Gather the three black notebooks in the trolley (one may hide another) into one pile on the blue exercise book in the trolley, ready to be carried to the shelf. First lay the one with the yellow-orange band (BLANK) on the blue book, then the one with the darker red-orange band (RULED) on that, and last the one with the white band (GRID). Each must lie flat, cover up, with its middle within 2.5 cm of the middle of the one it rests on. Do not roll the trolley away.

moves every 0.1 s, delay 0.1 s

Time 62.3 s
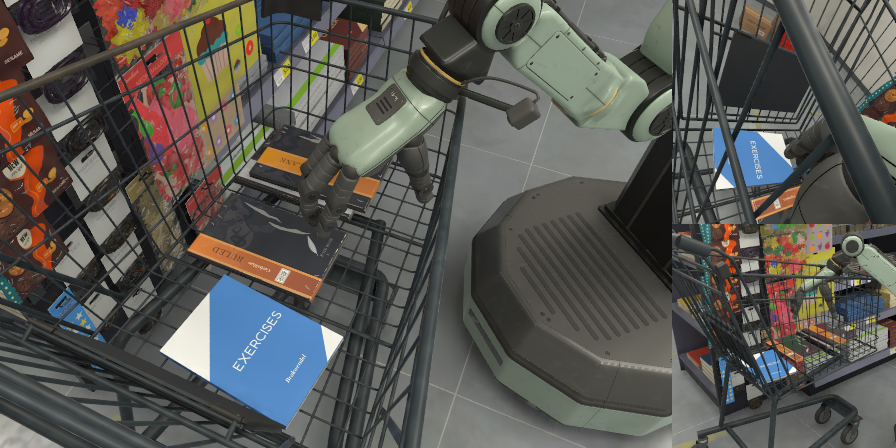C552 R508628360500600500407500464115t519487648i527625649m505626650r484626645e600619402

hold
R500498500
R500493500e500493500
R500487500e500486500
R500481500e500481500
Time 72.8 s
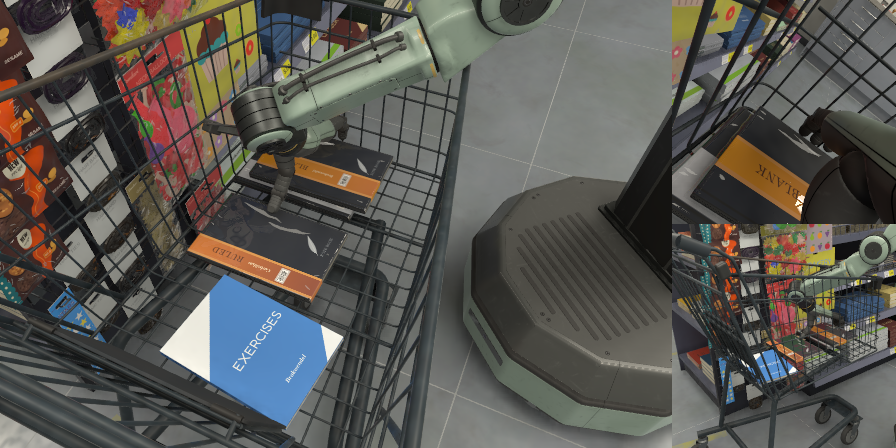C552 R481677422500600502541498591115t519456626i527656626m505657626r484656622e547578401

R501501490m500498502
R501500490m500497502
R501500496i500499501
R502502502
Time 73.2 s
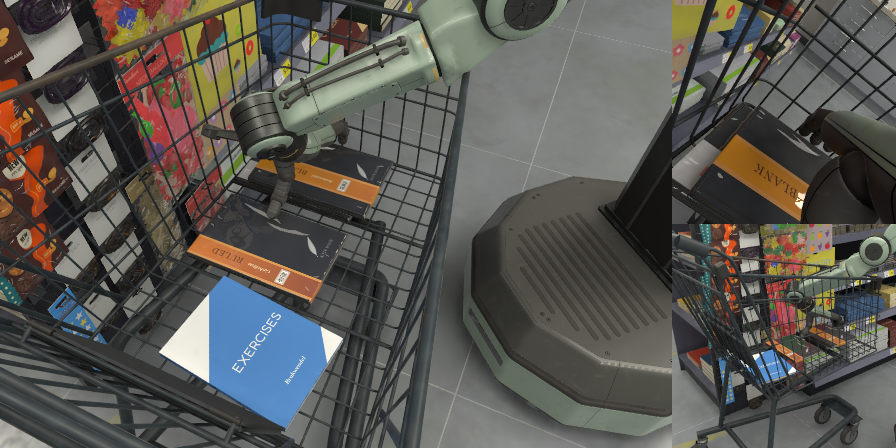C552 R481676418499600502541499591115t519456626i527656626m505656627r484656622e547578399

R502503503500500499500
Rm500499500
hold
R500500500
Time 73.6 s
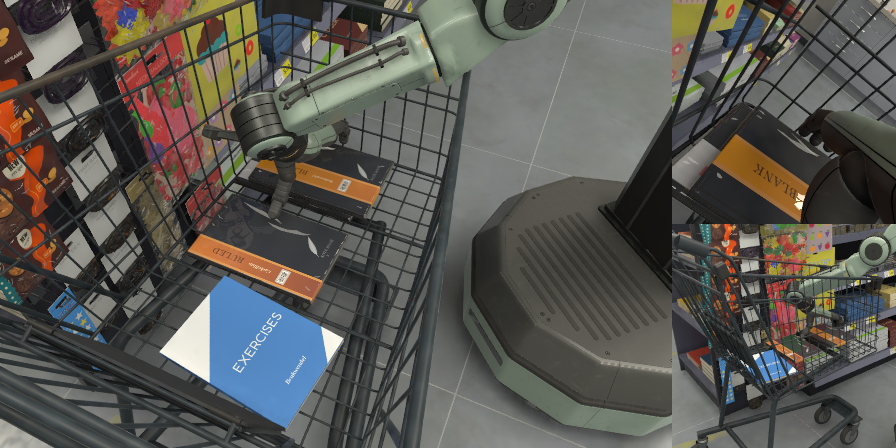C552 R481677419501600502541498591115t519456626i527655626m505656627r484656622e546578400

Re501499501
R500496500m500499500e501495500
R500488500e501487500
R500479500m500501500e504487501
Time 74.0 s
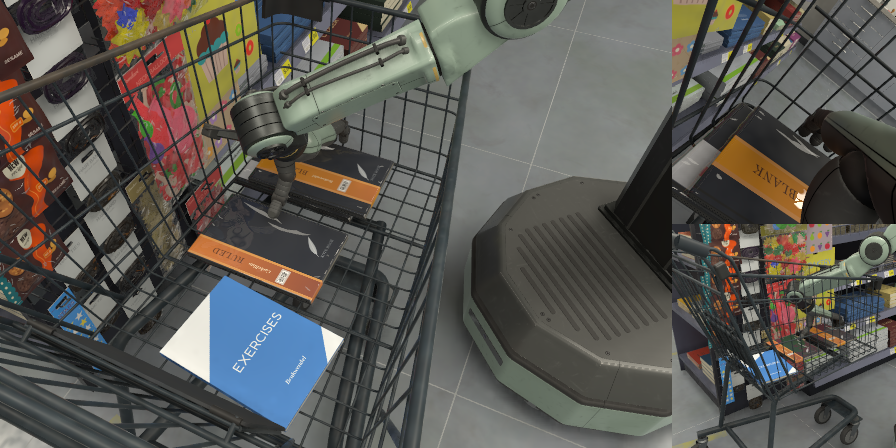C552 R481675419500600502541498591115t519456626i527655626m505654627r484656622e546575400

R501475500e509491502
R501477500e506488501
R501481500e501482500
R500484500e496476500
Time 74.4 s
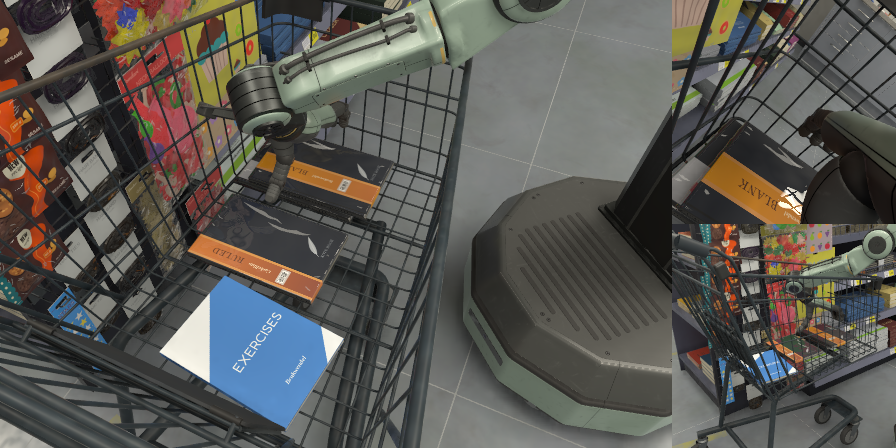C552 R481665419500600501541499591115t519456626i527655626m505656627r484656622e549570400

R500490500e490471499
Re493483499
hold
hold
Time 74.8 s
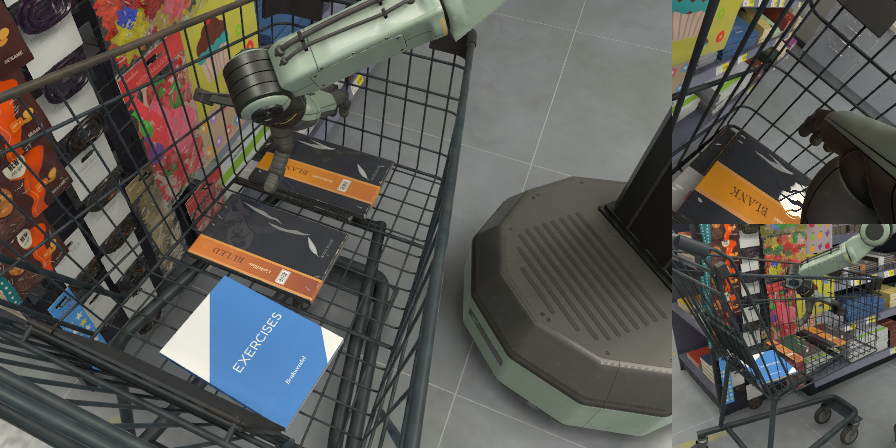C552 R481661419500600501541499591115t519456626i527655626m505656627r484656622e546562400

hold
hold
R504507501t500504503i500496504m500496504r500497504
R508515502500499501500t500507506i500493507m500493507r500493507
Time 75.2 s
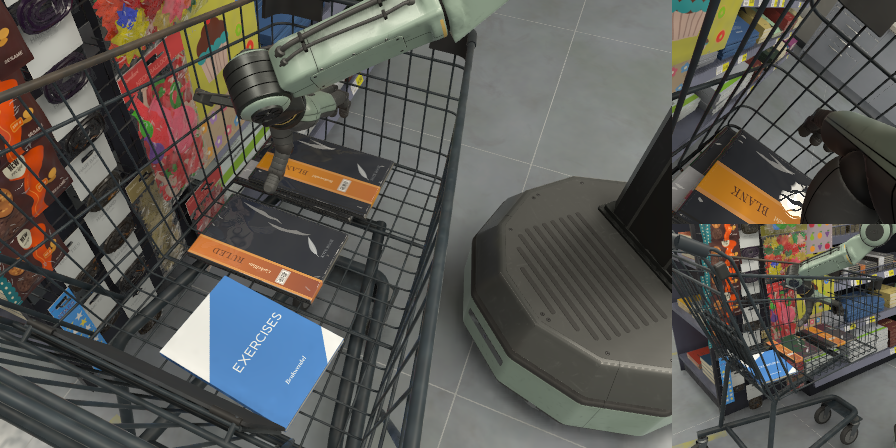C552 R482663419500600501541499591115t519456626i527654627m505655628r484656623e546562400

R509518503t500510509i500490509m500490509r500490510
R509518503500499501500t500511509i500489509m500489509r500489510
R508516503t500511508i500494505m500495505r500495505
R509516503500500501500t500502502i500495504m500495504r500494504
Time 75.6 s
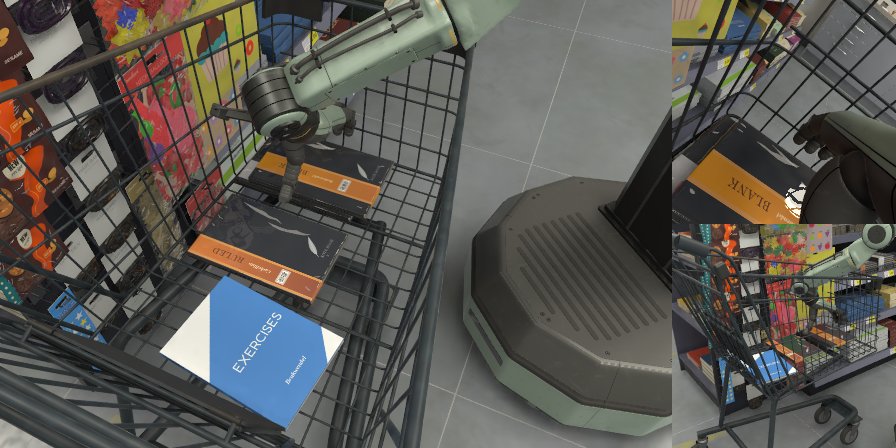C552 R486671420499600501540499592115t519469637i527643638m505643638r484644634e548564400

R506511503i500496503m500496503r500496503
R505508503500499501500t500498498
R503503502t500501500
R502501501500500500500t500503501
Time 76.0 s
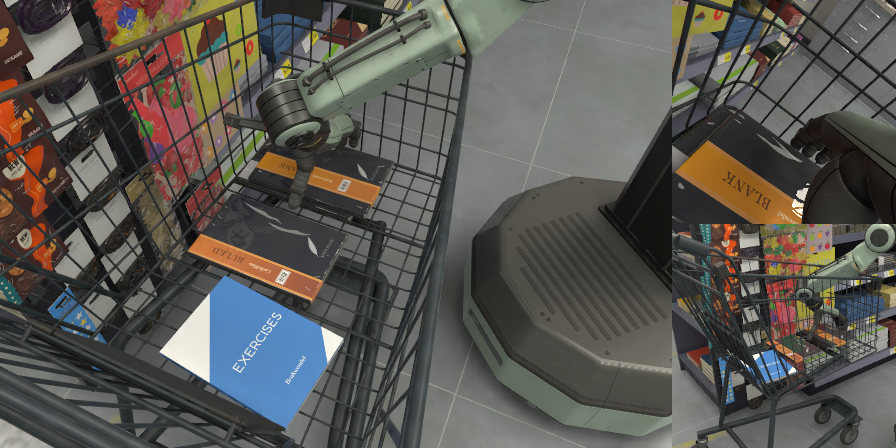C552 R488674421498600501539500592115t519470638i527639640m505639641r484641637e552569401

hold
Rt500504502i500497501m500499500
Rt500503502i500499501m500499501r500498501
Rt500505503i500496503m500495503r500495503
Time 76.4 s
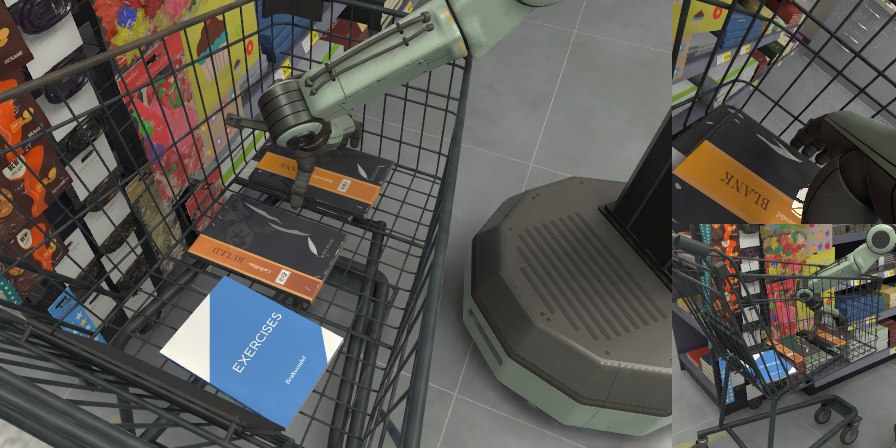C552 R488674422498600501539500592115t519474639i527637641m505639642r484640637e551568401

Rt500504503i500502499r500494504
Rm500495503r500495503
Rt500502502m500501499r500496503
Rt500502501
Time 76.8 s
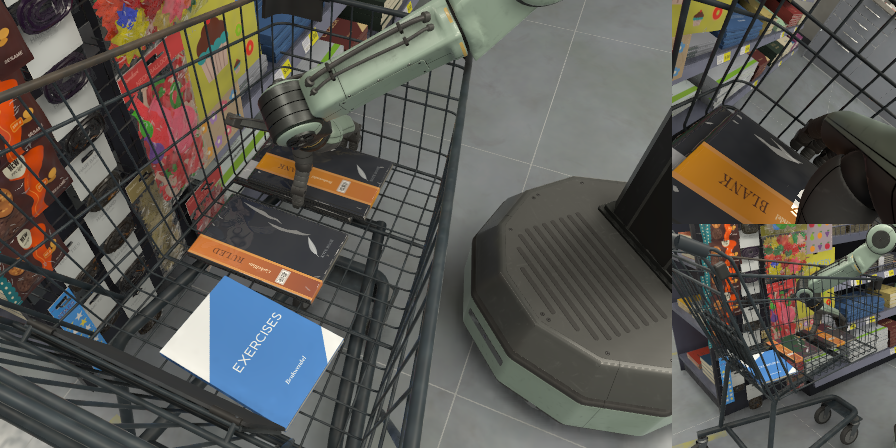C552 R488674422498600501539500592115t519477642i527639640m505635644r484634641e551568401

Rr500498501
Rt500503501i500498501m500499501r500499500
Rt500514504i500492503m500495502
Rt501525506i500486505m500491503r500497501
Rt501528505i500486504m500492501r500496501
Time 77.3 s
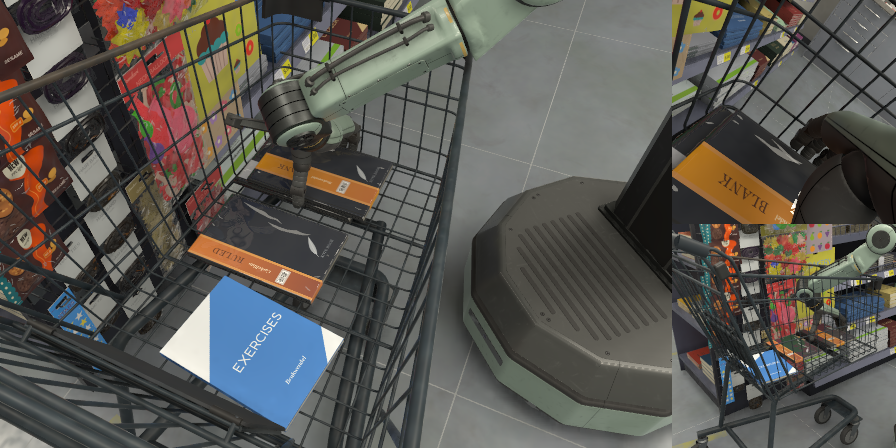C552 R488674421498600501539500592115t519481644i527635642m505635644r484634642e551568401

R500500500t500526505i500488504m500491502r500493502
hold
hold
Rt498525505
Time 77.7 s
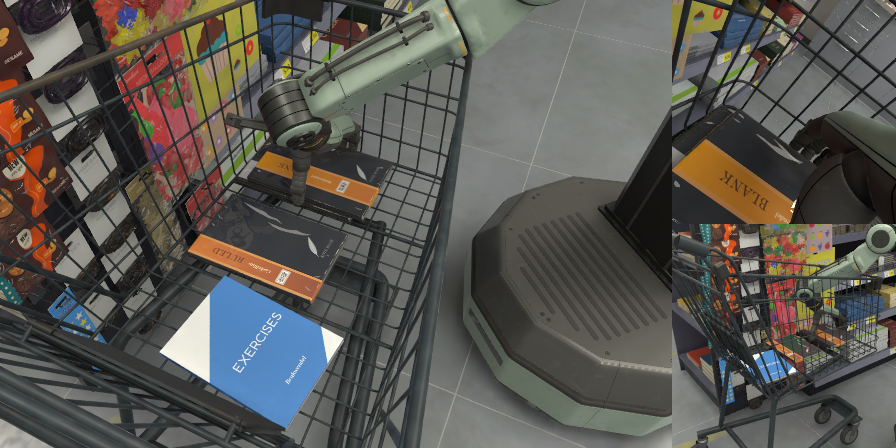C552 R488674421498600501539500592115t520483644i527634642m505634644r483633642e551568401

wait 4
Rt498524504r501494502
hold
hold
R500498500e498495500
R500491500e498488500
R500483500e499482500
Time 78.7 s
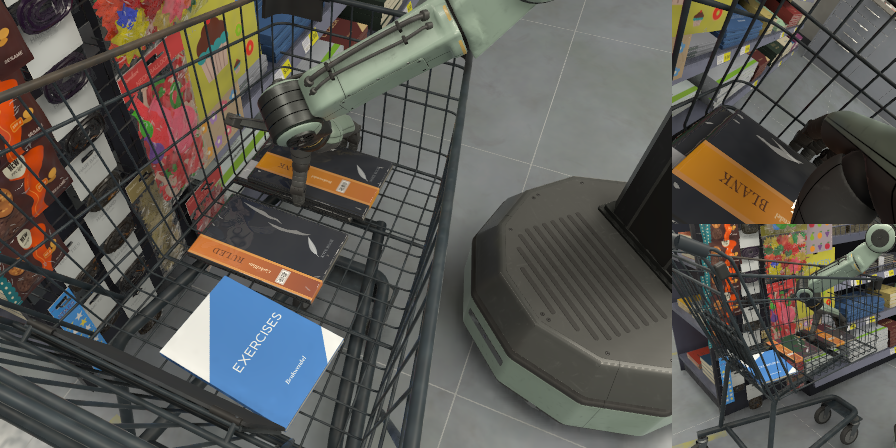C552 R488673421498600501539500592115t520482644i527634642m505634644r484633642e551566401

R500479500t497524504i500490503m500493501e500479500
R500480500e502484500
R500488500e500489500
Re498495500
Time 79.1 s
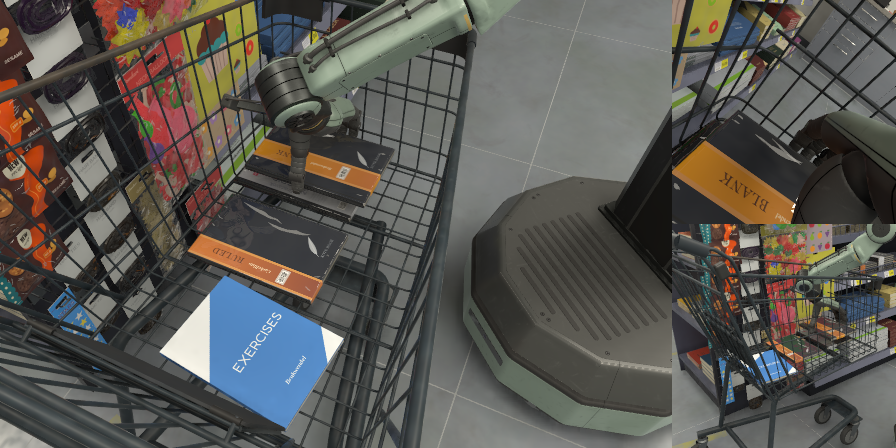C552 R488665421498600501539500592115t519483644i527634642m505634644r484633642e551558401

hold
hold
hold
hold
R497492494500498500500
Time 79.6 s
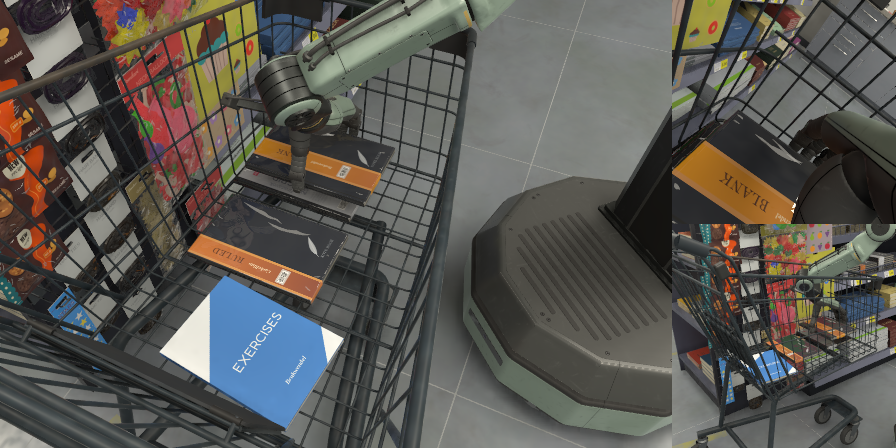C552 R488665421498600501539500592115t519483644i527634642m505634644r484634642e551558401

R493485486500495500500
R491479479500492500500
R489474475500489500500
R489471473500486500500
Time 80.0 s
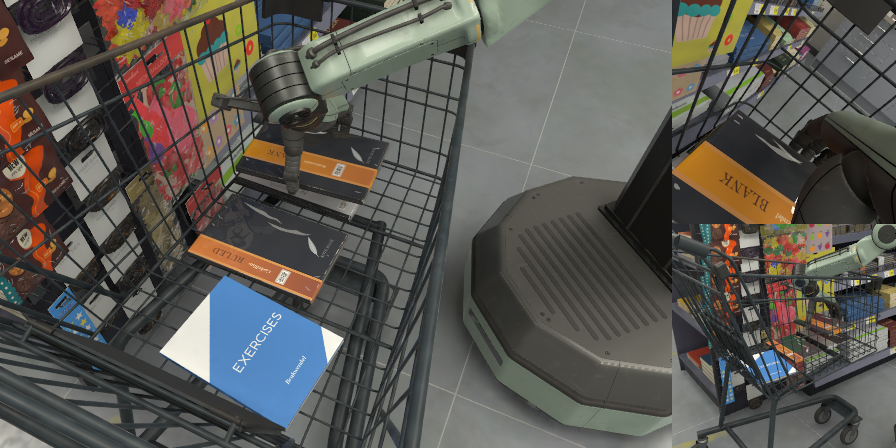C552 R484657413498600501528500596115t519483644i527634642m505634644r484634642e558566398

R489471471500484500500
R490472473500484500500
R490474476500483500500m501492501r501493502
R491478479500482500500
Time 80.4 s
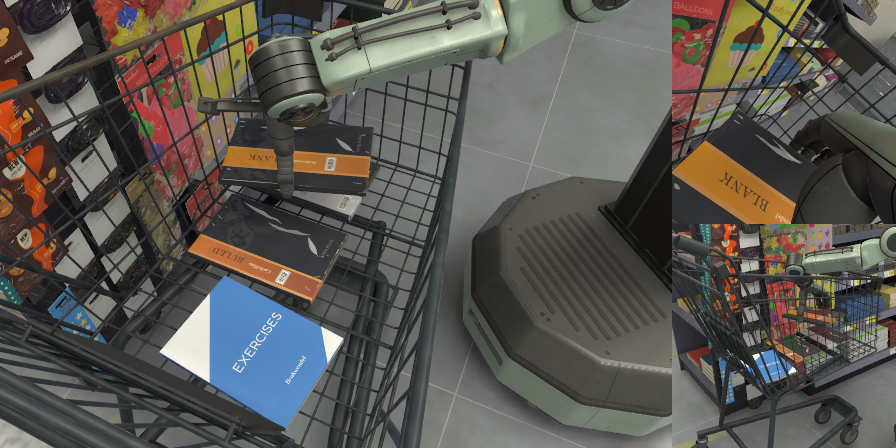C552 R480644401498600501503499600115t519483644i527634642m505634644r484634642e565570394

R492481481500482500500
R494485483500482500500
R493486485499482500500
R494488486499482500500
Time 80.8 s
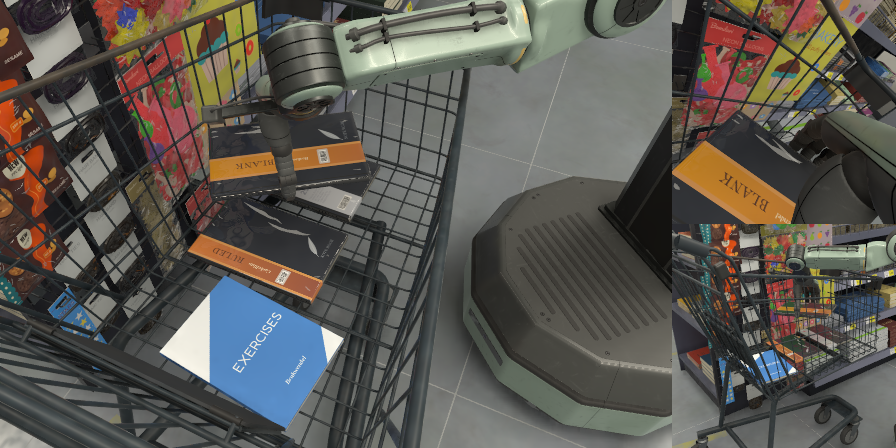C552 R476637393498600500474500597115t519483644i527634642m506634644r484634642e571574393

R494489487500482501500
R495492488500482501500
R495492488500482500500
R496494488500482500500
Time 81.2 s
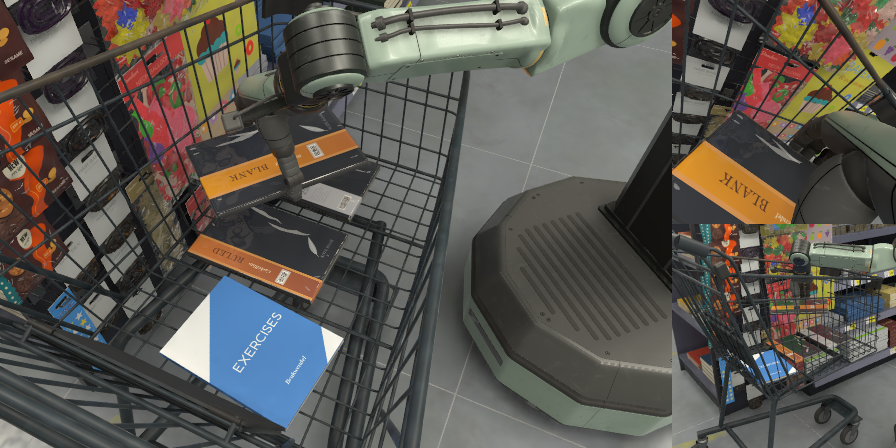C552 R474633387498600499448500586115t519483644i527634642m506634644r484634642e575577394

R495495488499482500500
R496496488499481500500
R496497488500482501500
R496497488500482501500
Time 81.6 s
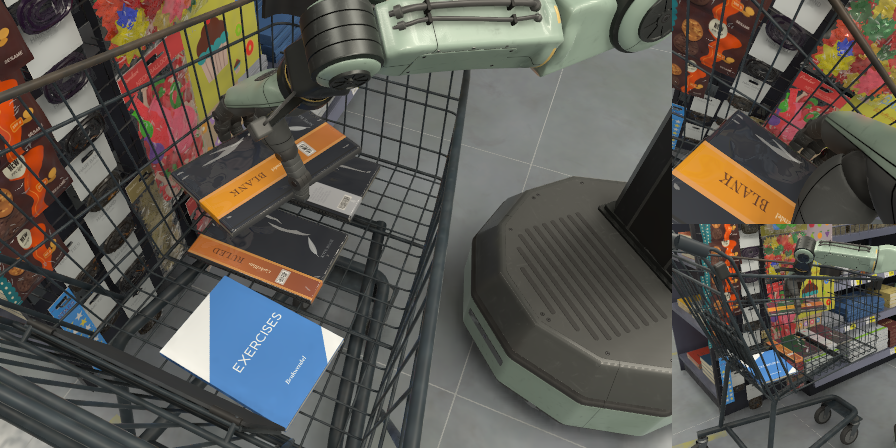C552 R472632382498600499426500567115t519483644i527634642m506634644r484634642e579579395

R496498488500482500500
R497499489500482500500
R497499489499482500500
R497499489499482500500
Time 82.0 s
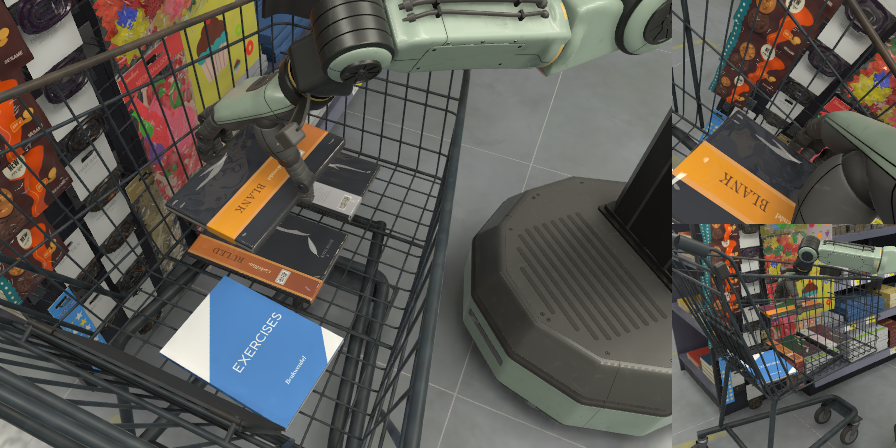C552 R471632376499600498410500543115t519483644i527634642m506634644r484634642e581581397

R497500489500482501500
R497501488500482501500t499524505m500491502r500492502
R497501488499482500500
R497501488499482500500
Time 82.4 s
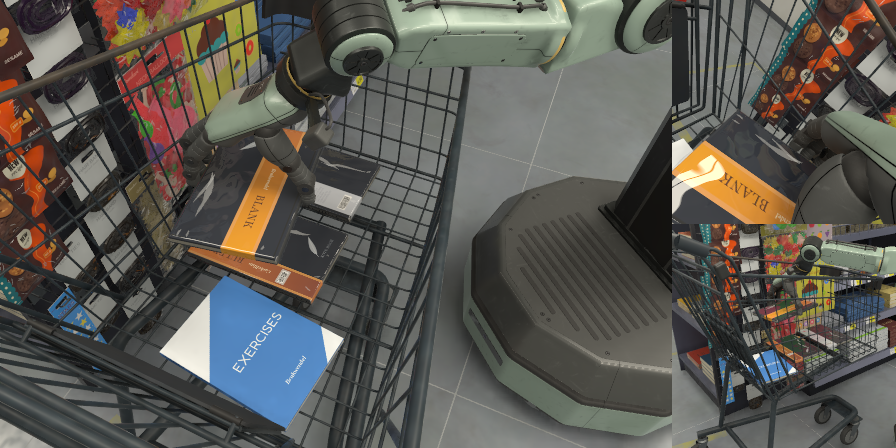C552 R469632371500600498401500516115t519482644i527634642m506634644r484633642e582581398

R497502488500482500500
R498503488500482500500
R498503488499482500500
R498503488499482500500
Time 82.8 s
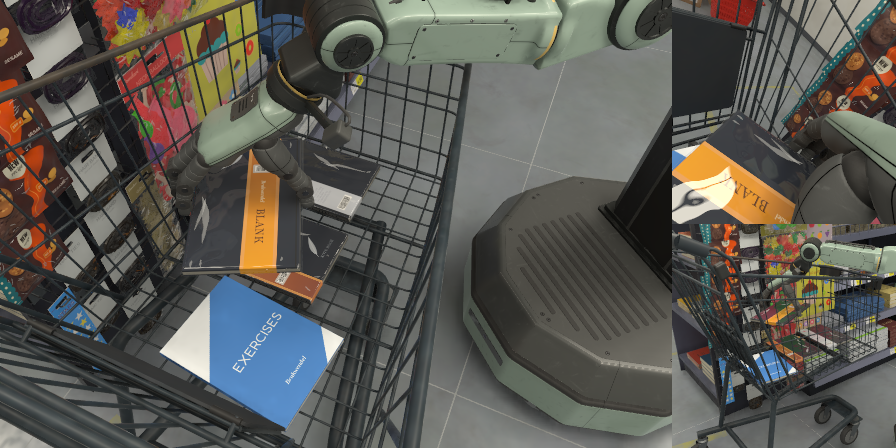C552 R468634365500600498401500487115t519482644i527634642m505633644r484633642e580580399

R497504488500482500500t499524505i500492503m500493502r501494502
R497505487500482501500
R499506487499482500500
R500507487499482500500
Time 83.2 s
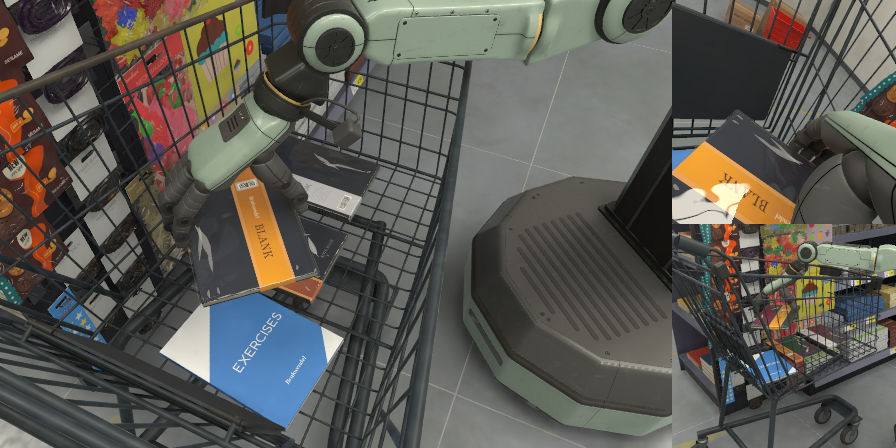C552 R467637360501600498408500460115t519482644i527634642m505634645r484633642e576578399

R499507486500482500500t499522504m500493501r501493502
R500508486500482500500t499521504i499492502
R500508486499482500500
R500510486499482500500i500493502
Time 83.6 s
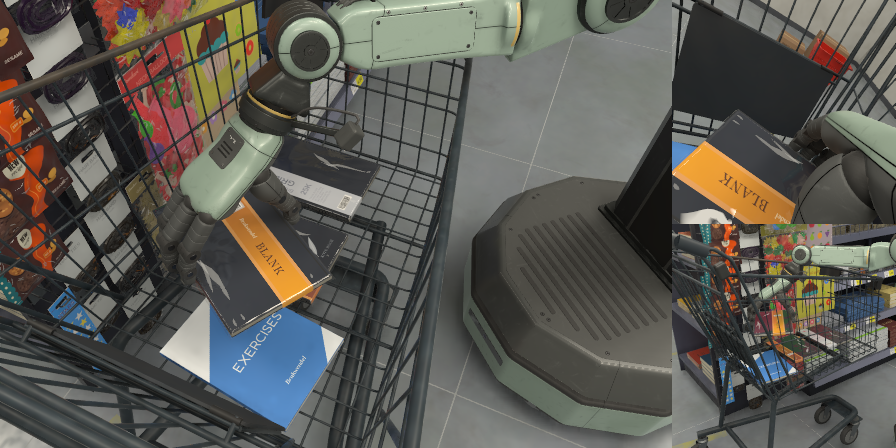C552 R467641353502600498424500435115t519482644i527634642m505634645r484633642e569574398

R500510486500482500500
R501510485500482500500t498523504i500492503
R502511485499482500500
R501510487499484500500
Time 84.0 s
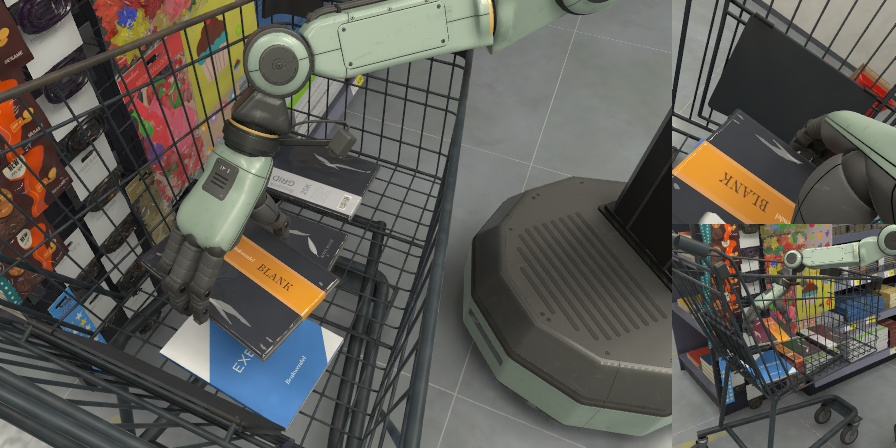C552 R468646347502600498445500417115t519483644i527634642m505634644r484633642e559566396

R500508489500486500500
R500506491500489500500
R501504493500492500500
R501502496500495501500
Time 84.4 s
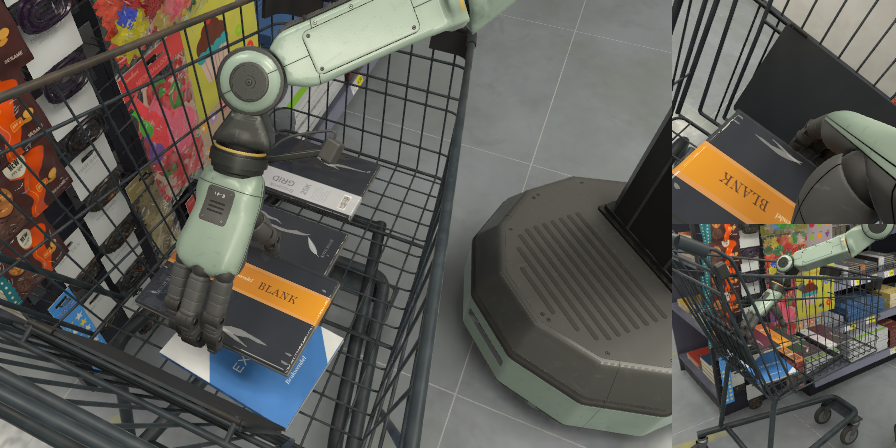C552 R468650342503600499461500408115t519483644i527635642m505634644r484633642e547552392

hold
hold
hold
R500499500i500491503m501492501r500492503
R500500500e498499500
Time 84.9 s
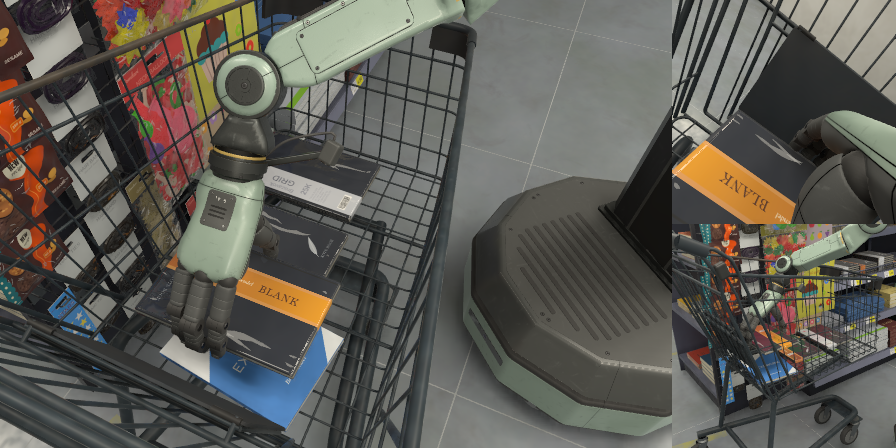C552 R468650342502600499462500407115t519483644i527635642m505634644r484633642e547551392

R500504500e498503500
R500511500r501494502e500513500
R500520500e492506498
R499525500e488502497
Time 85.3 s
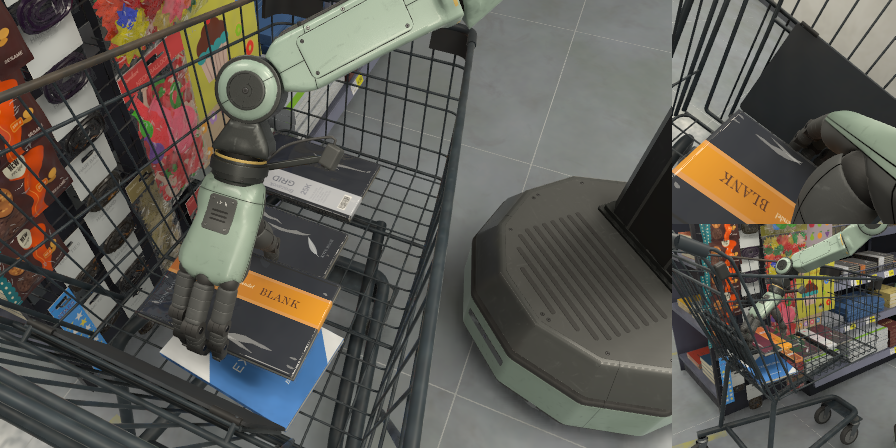C552 R468654342502600499462500407115t519483644i527635642m505634644r484634642e545553391

R499523500e494512498
R500521500e499521500
R498520500e500522500
R499521500e500521500
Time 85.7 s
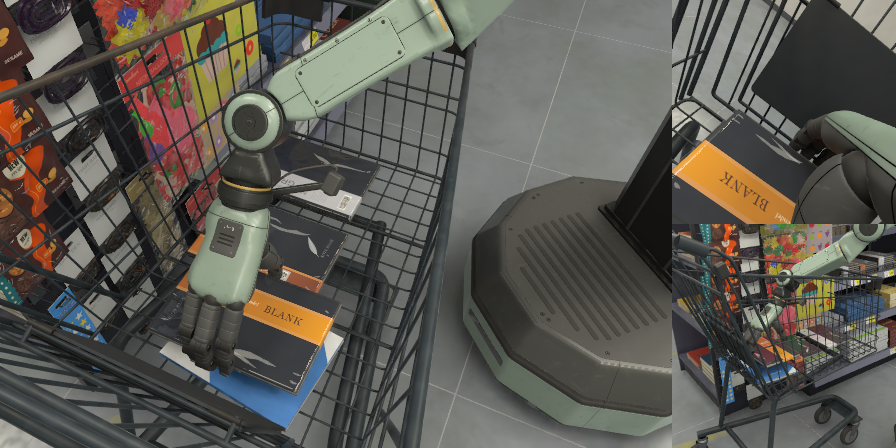C552 R468664342502600499462500408115t519483644i527635642m506634644r484634642e543561391

R500522500e500521500
R499519500e501523500
R499514500e512538503
R500507500e510528503
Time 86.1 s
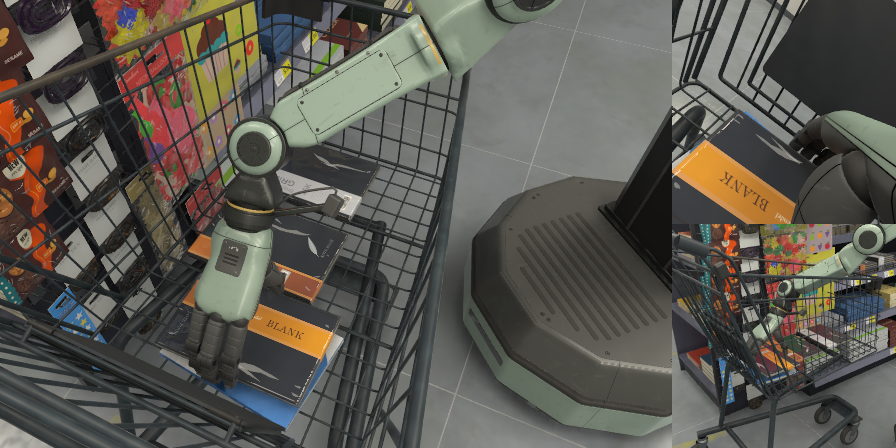C552 R468674342502600499462500407115t519483644i527635642m506634644r484634642e545574392

R501502500t500525505i500489504m500492502r500497500e502509501
R498498499500500501500e500500500
Re500501500
Rr500494502
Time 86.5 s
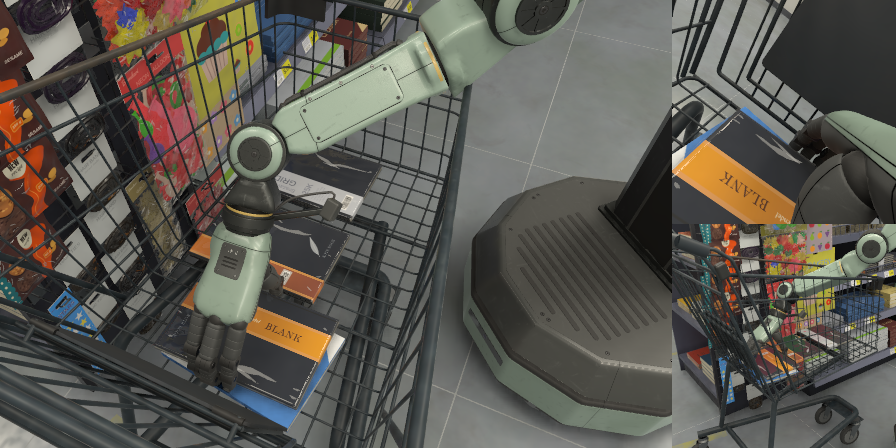C552 R467674342501600498462499407115t520483644i527635642m505635644r484634641e546575392

hold
hold
R502500501501500499500
R503500502501500498500t499523504i500489503
R503501501
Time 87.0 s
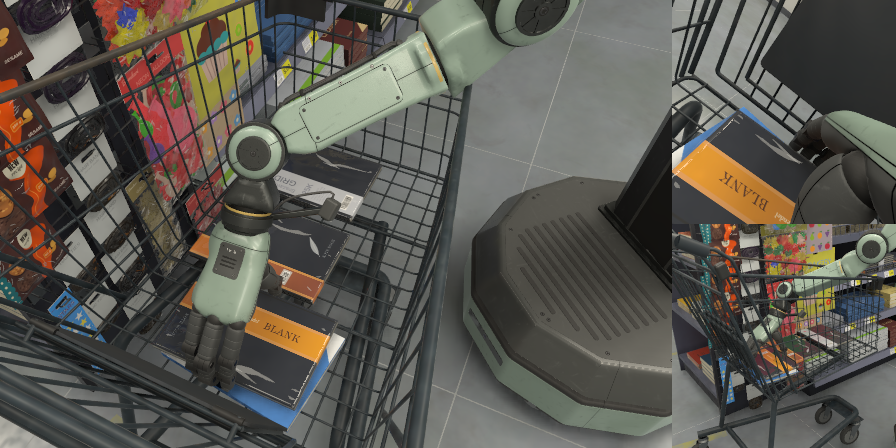C552 R467674342502600499462500407115t520483644i527635642m505635644r484634641e546575392

R501500500500500499500
hold
hold
Rt499518504i500492503m500494501r500496501
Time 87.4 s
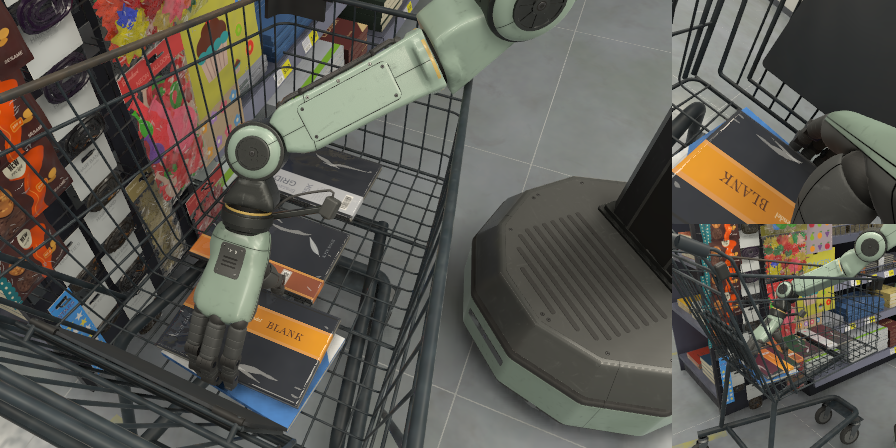C552 R468674343503600499462500407115t520483644i527635642m505634644r484634641e545573392

R500500500t500506502i500497501m500498501r500499500
Rt500499500i500501500m500501500r500501500e499499499
Ri500501499m500501499r500501500
Rt500500499i500501499m500501499r500501499
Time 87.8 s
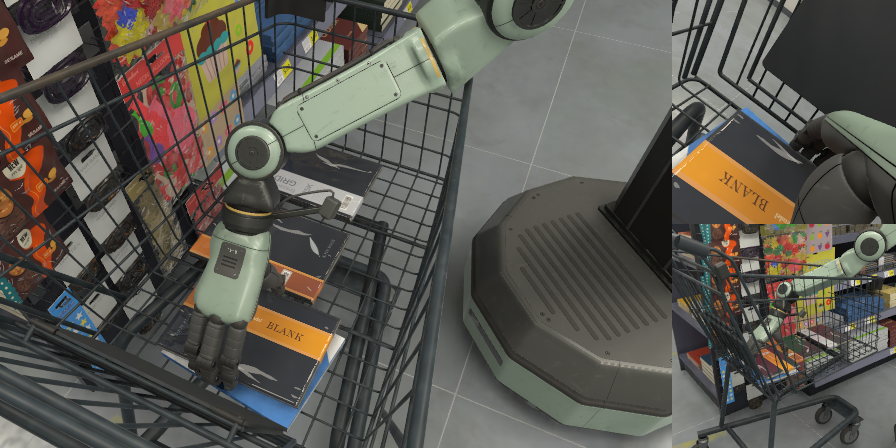C552 R468674343503600499462500407115t520481644i527636642m505635644r483635641e545573392

Rt500500499i500501499m500501499r500501499
hold
hold
hold
R500496500e500496500
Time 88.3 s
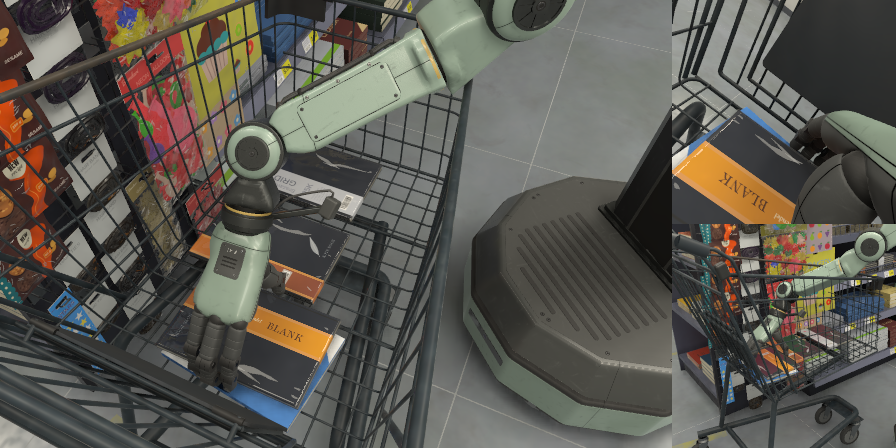C552 R468674343504600499462501407115t520480643i527637641m505637643r483636640e545573392

R500488500e500488500
R500480500t500499500e505489501
R501475501t499496499i500501500m500501500r500503498e512497503
R502477501t499496498e509492502
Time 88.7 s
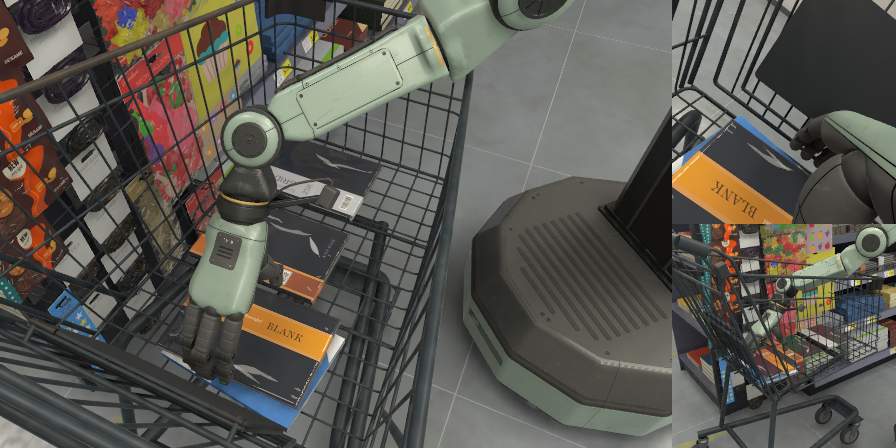C552 R468666343503600499462501407115t520479642i527637641m505637643r483636640e547570392

R501479500t500496498e502482500
R500479500i500499501e500480500
R500481500e499479500
R500482500e499479500
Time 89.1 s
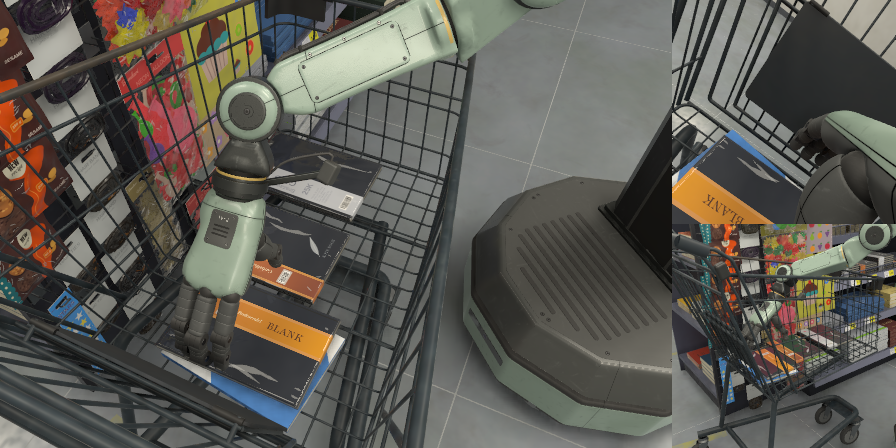C552 R468656343504600499462501407115t520476641i527637641m505637643r483639638e548562392

R500484500e496475499
R500491500e488468497
Re491480498
Re498496499
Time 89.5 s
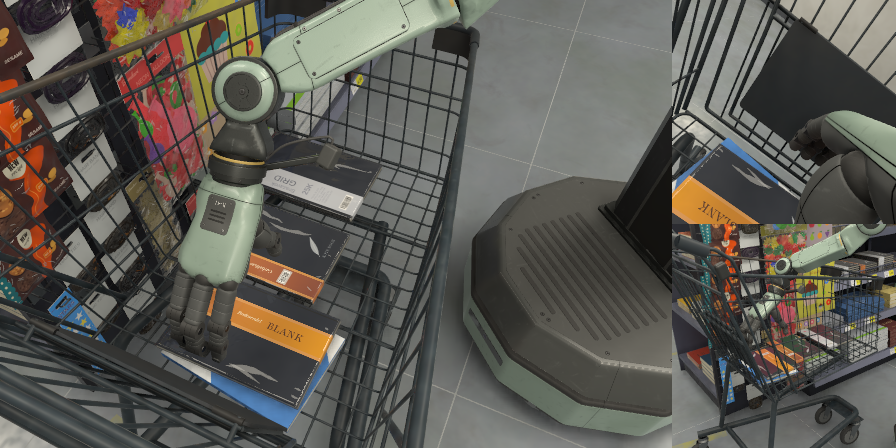C552 R468652343504600499462501407115t520475640i527637642m505637643r483639638e544551392

hold
hold
R500499502t499499500i500501500m500501499
R501503510t499498499i500502499m500502498r500501498
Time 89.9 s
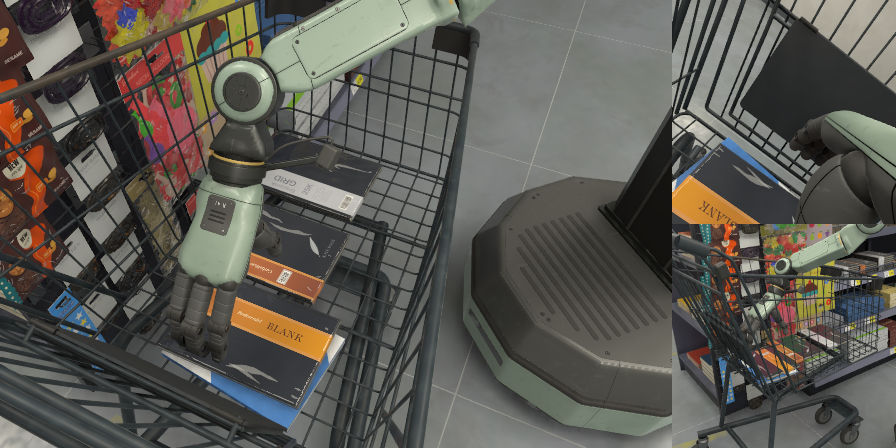C552 R468652343503600499462501407115t520475640i527637642m505638643r483639638e545552392

R503507520t499498499
R505511531501501500500
R506514538
R506514537
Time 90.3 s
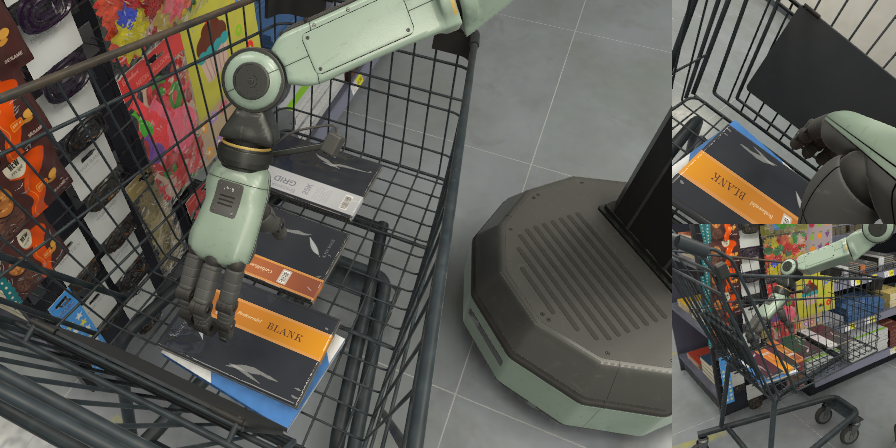C552 R470657356503600500461502408115t519474640i527639641m505639641r483640636e551561399

R505512532501501499500
R504511529
R505511530501501500500
R506513534501501500500
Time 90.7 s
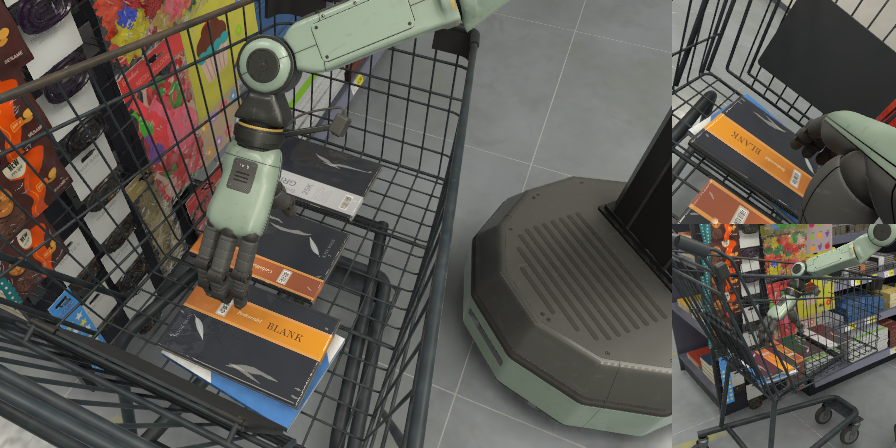C552 R472662370504600501460502408115t519474640i527639641m505639641r483640636e553564406

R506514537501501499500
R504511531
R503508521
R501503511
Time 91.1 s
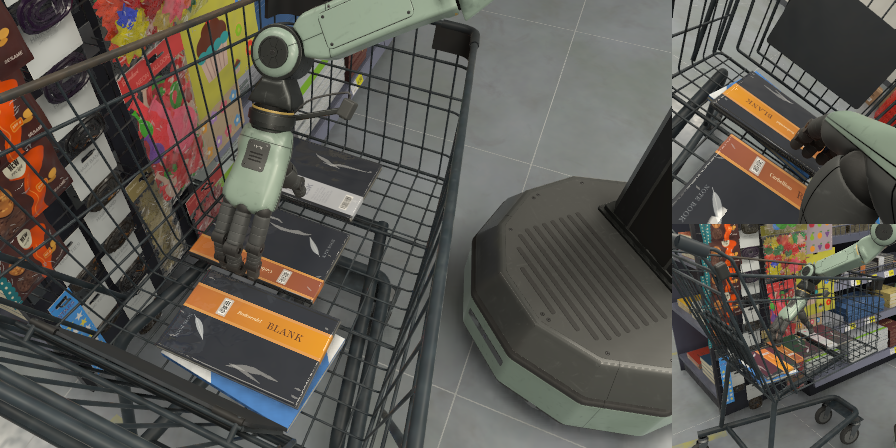C552 R474667383505600501459503409115t519474640i527639641m505639641r483640636e552563412

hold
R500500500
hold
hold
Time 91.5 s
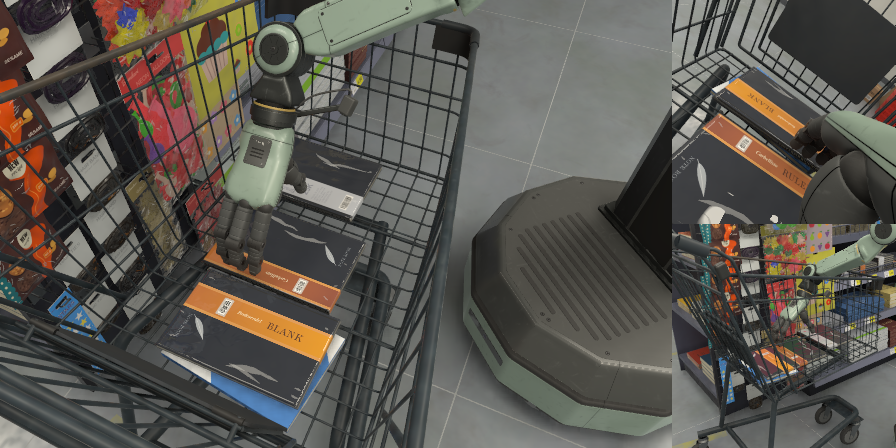C552 R474667384505600502459504409115t519474640i527639641m505639641r483640636e551563413

R504504498t500501501i500499501m500499501r501500501
R508507496t500503501i500498501m500499500r501499502
R510510495501501500500t501506503i500496502m500498501
R510510494t500501500i500499500m500500501
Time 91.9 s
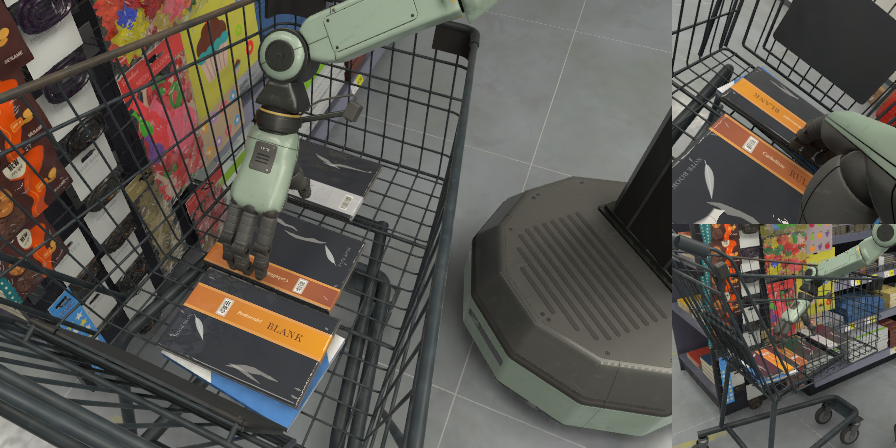C552 R477670383505600502459504409115t519476641i527637642m505638642r484639638e555566412

R510510494m500500501
R507508496
R503504496m500499500
R500501496
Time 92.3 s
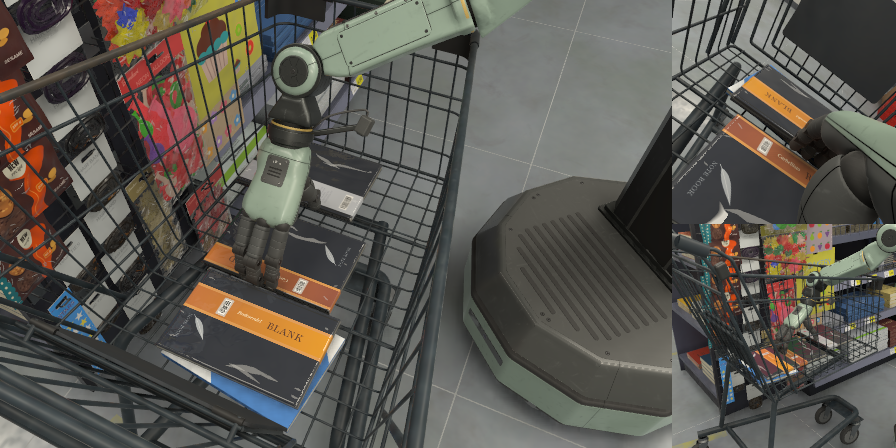C552 R480673380505600503459504409115t519476640i527637641m505638643r484639638e557569411

R499500496
R499501496
Rm500501500
R501502500
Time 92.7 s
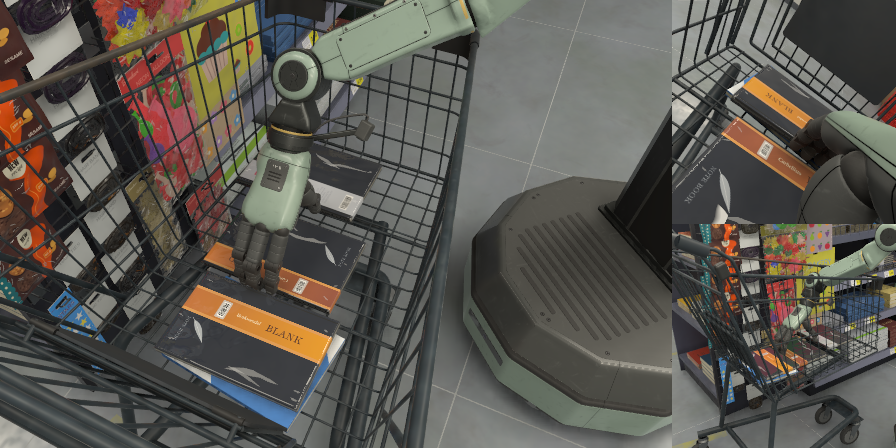C552 R479673379505600503458504409115t519476640i527637641m505637643r484639638e556567410

R501503501
R501504501
hold
R501501500
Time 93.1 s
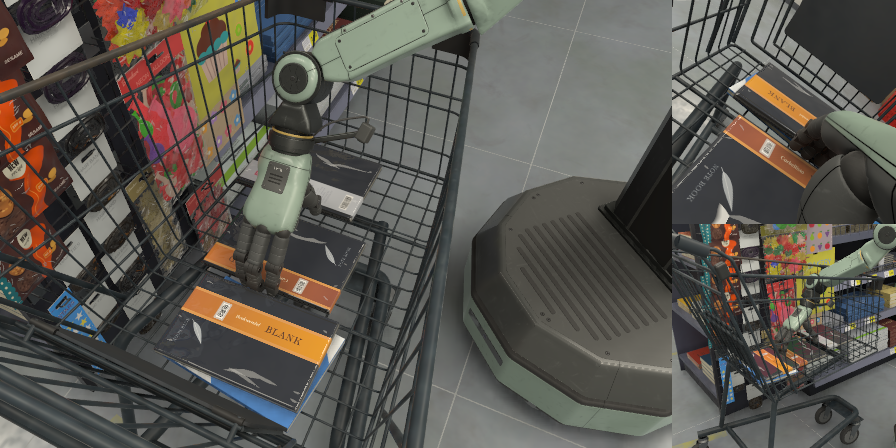C552 R480675379505600502458504409115t519476640i527637641m505638643r484639638e555566410

hold
Rr499499500
hold
R501501501
R501501503
R501501505
